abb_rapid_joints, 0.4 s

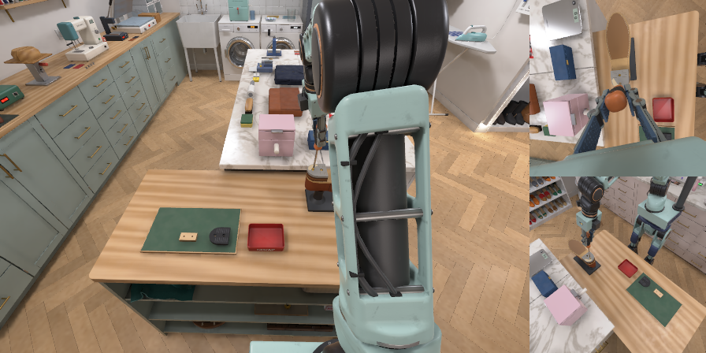R joints -17 29 -20 82 -3 59 83, 621 -26 346, 19 -21 -96, -97 -16 -16, 31. Torso joints 445. Base. Camera 2 136 765, 72 1 -69, 2 -100 0
MoveAbsJ [-17.5,29.0,-20.3,82.3,-2.9,59.3,83.3], vmax, fine, tool0;
g_MoveTo 31.4;
Set_torso [444.8];
Set_base [0.0,0.0,0.0];

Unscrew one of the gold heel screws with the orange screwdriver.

MoveAbsJ [-18.3,38.6,-28.7,67.6,8.2,75.0,125.2], vmax, fine, tool0;
g_MoveTo 0.0;
Set_base [0.0,0.2,0.0];
